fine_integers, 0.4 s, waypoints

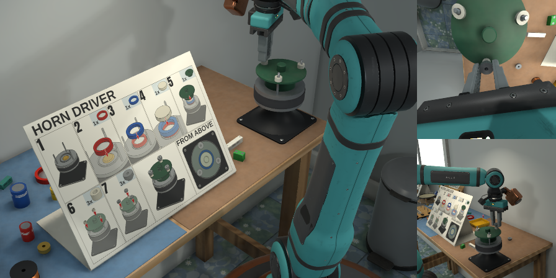R 426 -179 181, 0 0 -100, -45 89 0, 24. Base. Camera -501 712 818, 65 -50 -58, -61 -79 0
42567,-17869,18085,7330,-30540,11,2360,0,0,0

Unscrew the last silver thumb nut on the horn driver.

42545,-17923,18062,22178,-22243,11,1259,-48,-85,-2
